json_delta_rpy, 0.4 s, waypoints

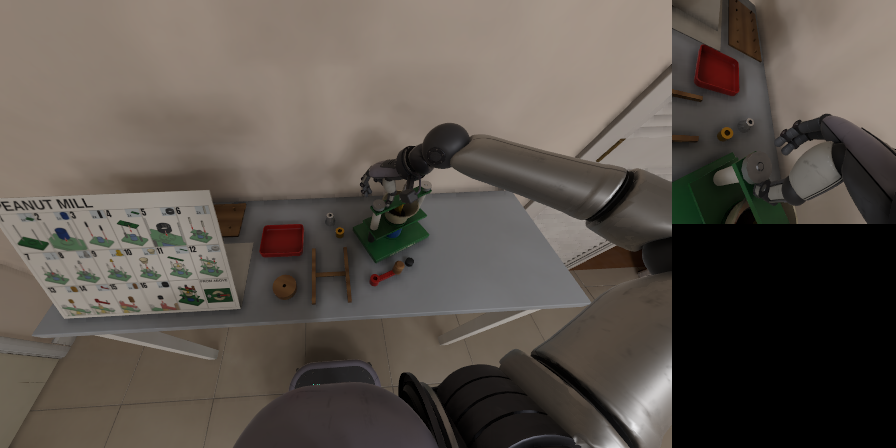R 484 -129 178, 0 0 -100, 71 70 -1, 43, tips 12 9 105, 20 64 105, 5 64 105, -9 34 55. Base. Head -4 54. Camera 123 -8 574, 59 -4 -81, -7 -100 0

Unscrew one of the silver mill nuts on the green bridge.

{"arm": {"position": {"x": 4.0, "y": 29.8, "z": 0.0}, "rotation": {"roll": 0.5, "pitch": -0.2, "yaw": 0.0}, "grip": 0.43, "thumb": {"thumb_x": 1.0, "thumb_y": 8.9, "thumb_z": -0.2}, "index": {"index_x": 0.0, "index_y": 0.1, "index_z": 0.0}, "middle": {"middle_x": 0.0, "middle_y": 0.1, "middle_z": 0.0}, "ring": {"ring_x": -0.1, "ring_y": 0.7, "ring_z": -0.4}}, "base": {"forward": -0.3, "left": -0.2, "turn_left": 0.0}, "head": {"pan": 0.0, "tilt": -0.2}}
